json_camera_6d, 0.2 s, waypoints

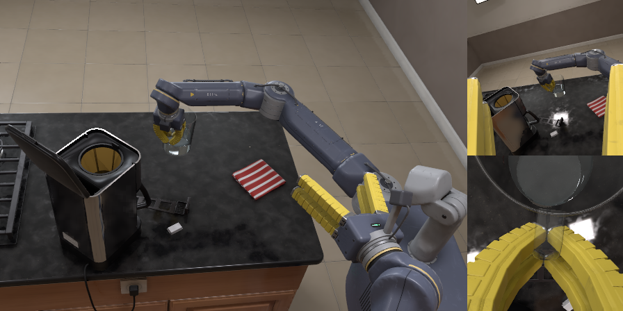R -216 -56 1696, -7 55 83, 96 25 -9, 0. L 174 45 876, -32 -66 68, 91 -1 42, 110. Camera 2285, 12 -69 -71
{"right": {"position": [-0.216, -0.056, 1.696], "rotation": [0.255, -0.799, 0.544, 0.965, 0.249, -0.086], "gripper": 0.000}, "left": {"position": [0.174, 0.045, 0.876], "rotation": [0.269, -0.753, -0.601, 0.909, -0.008, 0.417], "gripper": 0.110}}

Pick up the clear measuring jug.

{"right": {"position": [-0.205, -0.055, 1.697], "rotation": [0.098, -0.848, 0.521, 0.991, 0.132, 0.028], "gripper": 0.000}, "left": {"position": [0.174, 0.046, 0.876], "rotation": [0.269, -0.753, -0.601, 0.908, -0.008, 0.418], "gripper": 0.110}}
